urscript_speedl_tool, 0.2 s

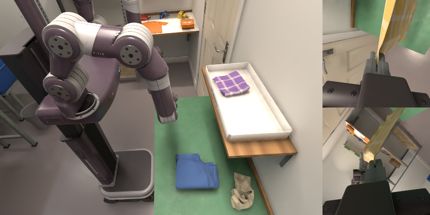R -16 579 613, -2 44 90, -63 69 -35, 2. L -23 587 851, 57 82 1, -82 57 -1, 6. Base. Camera 1653, -5 73 68, 100 7 0

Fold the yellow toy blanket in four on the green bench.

speedl(in_tool([0.034, 0.041, 0.027, 0.00, 0.00, 0.00]), a=5) # right
rq_move(254) # right
speedl(in_tool([0.003, 0.032, 0.050, 0.00, 0.00, 0.00]), a=5) # left
rq_move(246) # left
set_base([0.000, 0.000, 0.00])
